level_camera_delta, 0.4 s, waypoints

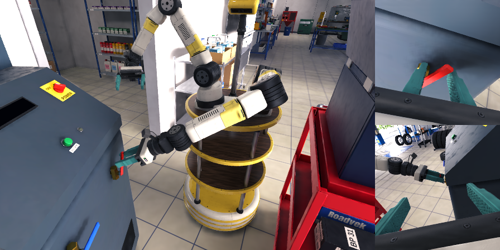R -283 340 968, 11 34 -93, -99 2 -11, 110. L -254 519 621, -89 46 7, 4 -6 100, 40. Camera 1405, 1 50 87, 100 -1 0

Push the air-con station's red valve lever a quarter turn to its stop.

R500500500500500500500 L498493480555491503495
